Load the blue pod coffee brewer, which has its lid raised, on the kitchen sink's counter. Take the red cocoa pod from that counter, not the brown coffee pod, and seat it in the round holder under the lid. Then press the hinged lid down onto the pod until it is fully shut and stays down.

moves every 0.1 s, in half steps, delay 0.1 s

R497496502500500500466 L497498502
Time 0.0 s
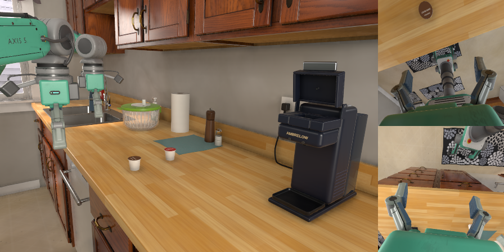C513 R433543390500600500455500589116e414505309 L427543467500600500545500411116e343482485

R503502517502498496500 L489498513
R513510539506494494500 L478498529
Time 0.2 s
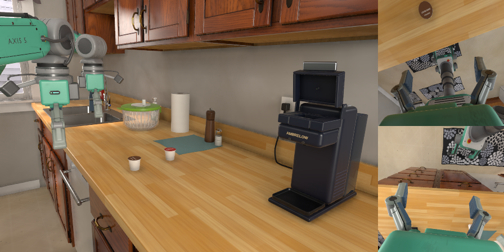C513 R433543390500600500455500589116e414505309 L427543467500600500545500411116e343482485

R523518567510490489500 L467496550
R532522590514486487500 L457496565
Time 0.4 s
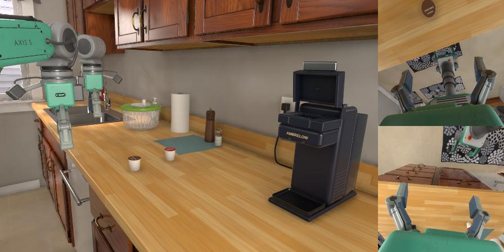C513 R435545395502600503452498588109e415504311 L424543471500600500545500411116e341480487

R538526601517484485500e533498557 L452496572
R540528604519482484500e536504558 L452496572
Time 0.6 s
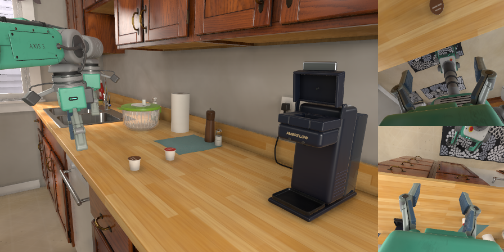C513 R439548405507599508447497585082e418502317 L420543478500600500545500411116e337478491

R540528604518482483500e534504559 L459498561
R540528604518484483500e532506562 L467498547
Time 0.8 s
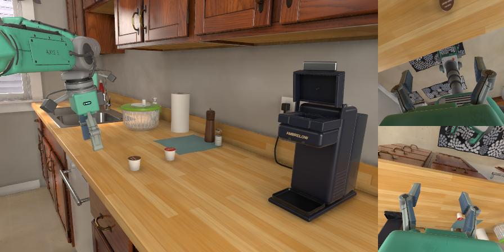C513 R444551416511598515442495581082e421502323 L415543485500600500545500411116e332475495

R541528601519484484500e530510563 L478498529
R541528601519484484500e530514563
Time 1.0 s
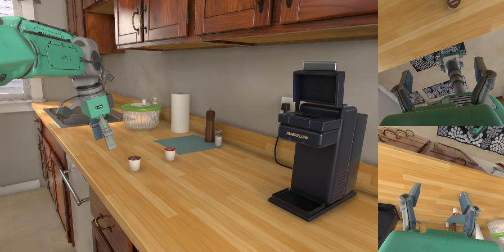C513 R448554427516597521437494577082e424502330 L412543490500600500545500411116e329474499

R541528601519484484500e528516564
R542528603519484484500e528520567
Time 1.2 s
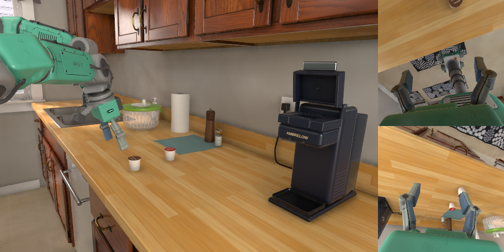C513 R453558437519594527432492573082e427503337 L412543490500600500545500411116e328474499

R540528604518482483500e528524567
R538526605518482483500e526528568
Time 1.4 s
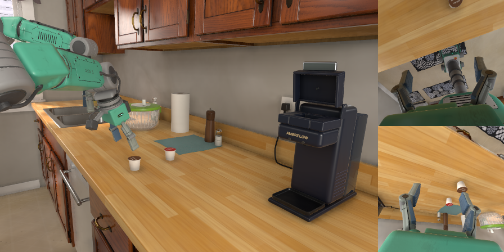C513 R457561448522591534427492568082e430505344 L412543490500600500545500411116e328474499

R537526603518484483500e524532569
R539528602519484484500
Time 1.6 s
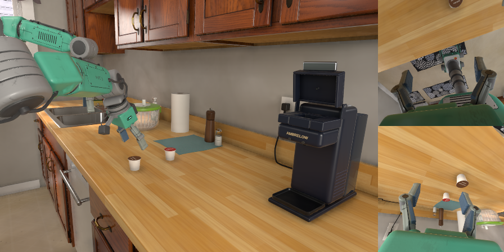C513 R462564459525588541423492563082e433507352 L412543490500600500545500411116e328474499

R540528604520484483500
R540528604520484483500
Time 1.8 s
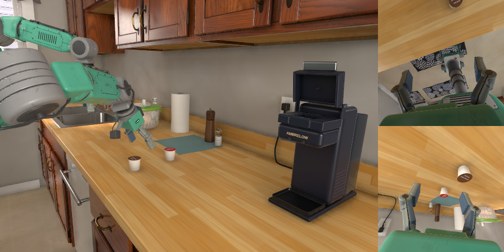C513 R466568470526584548419493558082e435511359 L412543490500600500545500411116e328474499

R539526602518484483500e516554574
R539526602518482483500
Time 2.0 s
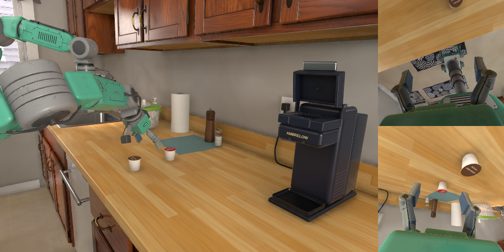C513 R470571480528579555415494552082e437515367 L412543490500600500545500411116e328474499

R539528602518484483500
R538530601519484484500
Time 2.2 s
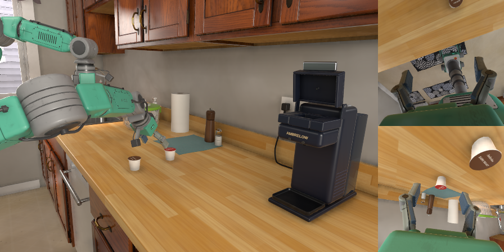C513 R475574491528574561412496546082e438521375 L412543490500600500545500411116e328474499

R533528587517486485500
R526524564514490487500
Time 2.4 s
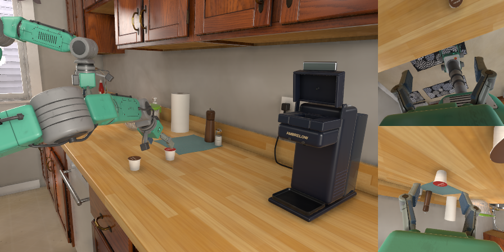C513 R479578502528569567409498541082e438527383 L412543490500600500545500411116e328474499

R515512538508494490500
R504502514
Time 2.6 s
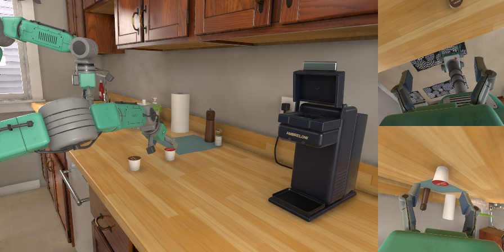C513 R481581508529565570408500538082e438533389 L412543491500600500545500411116e328474499

R500496500502500499500
R498496497
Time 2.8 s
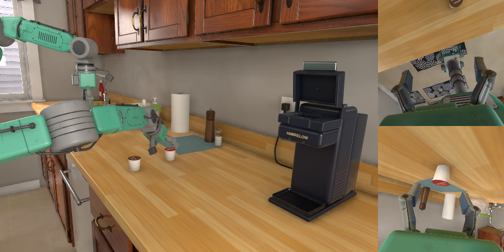C513 R482581509529564571407500537082e438535391 L412543490500600500545500411116e328474499

L497496499
hold
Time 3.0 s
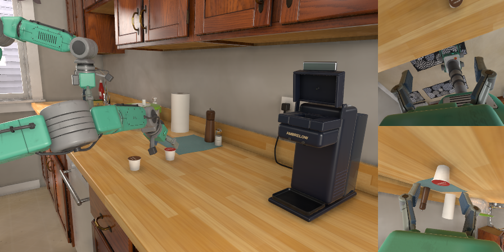C513 R482581509529564571407500538082e438535390 L412543490500600500545500411116e328474499

R497496499
R495492499 L496494500
hold
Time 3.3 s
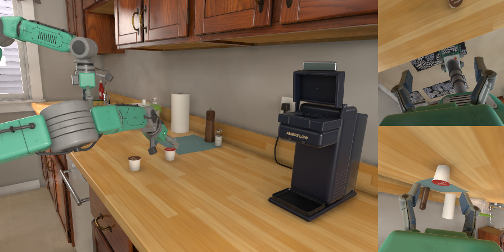C513 R482581509529564571407500538082e438535391 L412543490500600500545500411116e328474499

hold
hold
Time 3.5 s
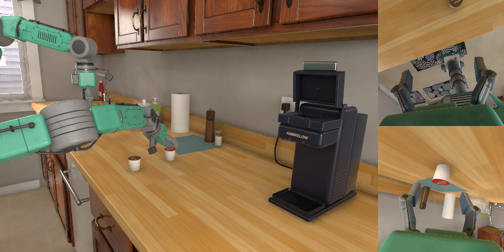C513 R482580509529564571407500538082e438534390 L411543491500600500545500411116e327474499

hold
R502508511
R507520524
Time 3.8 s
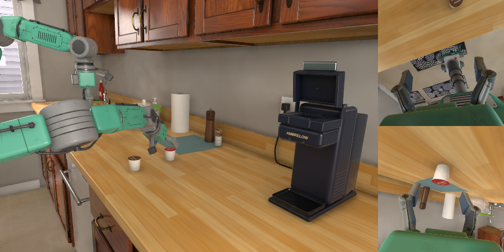C513 R482580508529564571407500538082e438534390 L412543491500600500545500411116e327474499

R513530534
R516530535
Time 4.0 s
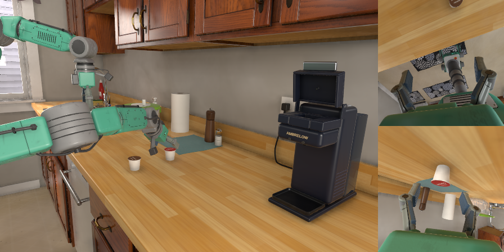C513 R483582511529564571407500537082e437537394 L411543490500600500545500411116e327474499

R511528531
R508522525 L496496498
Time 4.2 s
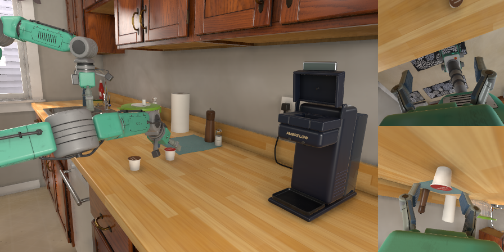C513 R485586515528565571407500537082e436542399 L412543491500600500545500411116e327474499

R504512514
hold
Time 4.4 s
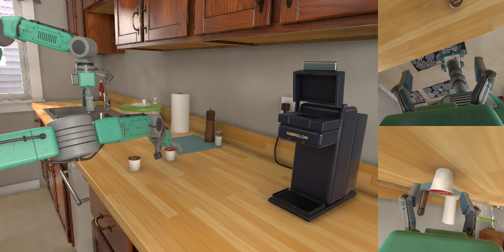C513 R486589518528565571407500537082e434545403 L412543491500600500545500411116e327474499

hold
hold
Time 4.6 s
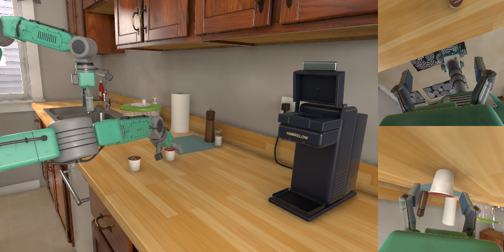C513 R486590519529564571407500538082e433546404 L411543491500600500545500411116e327474499

hold
R496496498500500500462
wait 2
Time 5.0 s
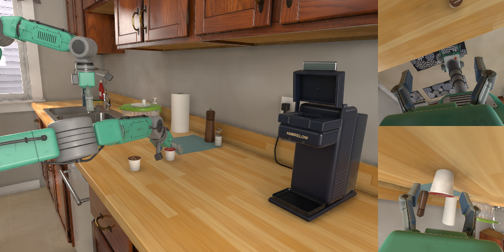C513 R486590519529564571407500537082e433546404 L411543491500600500545500411116e327474499

hold
hold
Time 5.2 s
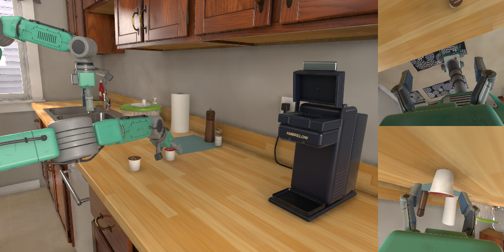C513 R486590519529564571407500538069e433546404 L411543491500600500545500411116e327474499

hold
R498492497
